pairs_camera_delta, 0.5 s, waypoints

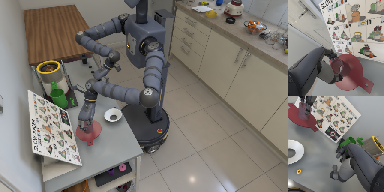R -280 -63 1224, -8 73 67, -86 29 -41, 14, tips 17 26 106, 17 66 107, 6 44 74, -10 40 66, -21 39 59. L -315 153 1024, -4 72 70, 27 -66 70, 48, tips 15 -14 125, 25 -77 126, 7 -77 125, -10 -40 59, -21 -40 53. Base. Camera 1718, 4 -72 -69

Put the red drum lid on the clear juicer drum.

R: position x=+65 y=+91 z=+37 rotation rx=+0.2 ry=+2.7 rz=+1.8 grip=+2 thumb thumb_x=+0 thumb_y=-1 thumb_z=+0 index index_x=+0 index_y=+2 index_z=+0 middle middle_x=+0 middle_y=+0 middle_z=+0 ring ring_x=+0 ring_y=+0 ring_z=+0 little little_x=+0 little_y=+0 little_z=+0 | L: position x=-64 y=-109 z=+17 rotation rx=-0.9 ry=+13.8 rz=+13.2 grip=-15 thumb thumb_x=+4 thumb_y=-37 thumb_z=-11 index index_x=-3 index_y=+19 index_z=-4 middle middle_x=+0 middle_y=+19 middle_z=-6 ring ring_x=-1 ring_y=-1 ring_z=-2 little little_x=+0 little_y=-1 little_z=-1 | base forward=+0 left=+0 turn_left=+0.0
